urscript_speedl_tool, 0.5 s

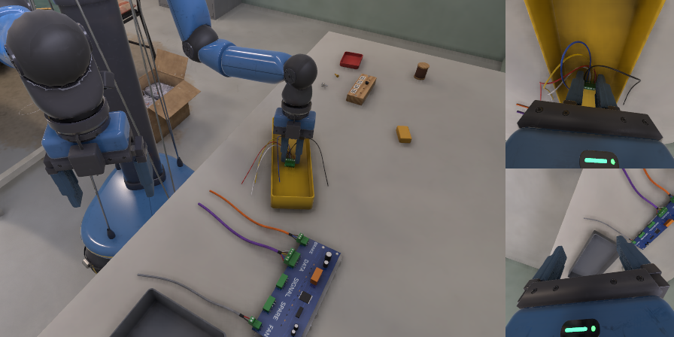R -210 405 350, 0 100 0, 98 0 18, 94. L 91 646 669, -4 99 -17, 98 0 -18, 25. Camera 1465, -1 72 70, 100 1 0

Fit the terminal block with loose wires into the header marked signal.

speedl(in_tool([0.000, 0.000, 0.000, 0.00, 0.00, 0.00]), a=5) # right
rq_move(0) # right
speedl(in_tool([-0.005, 0.000, -0.027, 0.00, 0.00, 0.00]), a=5) # left
rq_move(254) # left
